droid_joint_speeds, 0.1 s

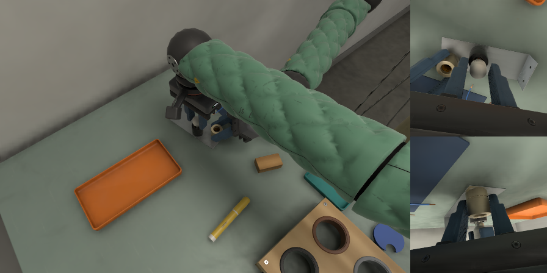R joints 21 7 -50 90 -16 -74 60, 761 79 23, 68 -8 -73, 11 99 0, 30. L joints 58 26 -83 81 63 -79 -79, 810 63 57, 0 0 -100, 71 -71 0, 30. Torso joints 945. Camera 813 428 586, -3 -51 -86, -100 9 -1

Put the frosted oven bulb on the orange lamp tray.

[0.00, 0.00, 0.00, 0.00, 0.00, 0.00, 0.00, 1.00, 0.14, 0.01, -0.21, -0.01, 0.14, 0.11, -1.92, 0.73, 0.000]
